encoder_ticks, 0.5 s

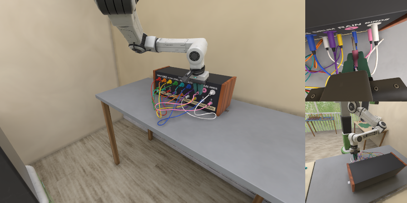R joints -43 67 104 118 -44 -85 -77, 713 -128 990, 32 -1 -95, -4 -100 0, 12. Torso joints 599. Base. Camera 18 -404 1289, 67 59 -45, 65 -76 -3
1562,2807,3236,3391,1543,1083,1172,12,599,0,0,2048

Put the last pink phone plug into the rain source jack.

1559,2808,3243,3377,1552,1107,1194,0,599,0,0,2048
